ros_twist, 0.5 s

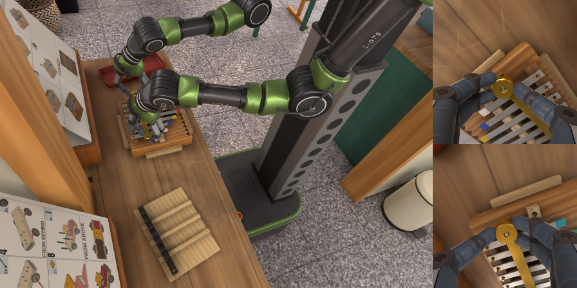R 538 -182 84, -1 0 -100, -97 26 1, 19, tips 0 -18 145, 12 17 146, -12 18 147. L 537 6 85, -1 0 -100, 70 -71 -1, 19, tips 0 18 145, 12 -18 147, -12 -18 146. Base. Camera 618 556 808, -30 -51 -81, -92 37 12

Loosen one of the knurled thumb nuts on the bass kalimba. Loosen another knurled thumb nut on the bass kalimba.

right_twist: {linear: {x: 0.000, y: -0.001, z: 0.000}, angular: {x: -0.01, y: 0.01, z: -1.06}}
right_gripper: {position: 0.027}
right_thumb: {thumb_x: 0.000, thumb_y: -0.035, thumb_z: 0.009}
right_index: {index_x: 0.000, index_y: 0.029, index_z: 0.007}
right_middle: {middle_x: 0.000, middle_y: 0.029, middle_z: 0.007}
left_twist: {linear: {x: -0.001, y: 0.000, z: -0.001}, angular: {x: 0.01, y: 0.00, z: -1.06}}
left_gripper: {position: 0.028}
left_thumb: {thumb_x: 0.000, thumb_y: 0.037, thumb_z: 0.011}
left_index: {index_x: 0.000, index_y: -0.028, index_z: 0.007}
left_middle: {middle_x: 0.000, middle_y: -0.031, middle_z: 0.009}
cmd_vel: {linear: {x: 0.000, y: 0.000}, angular: {z: 0.000}}
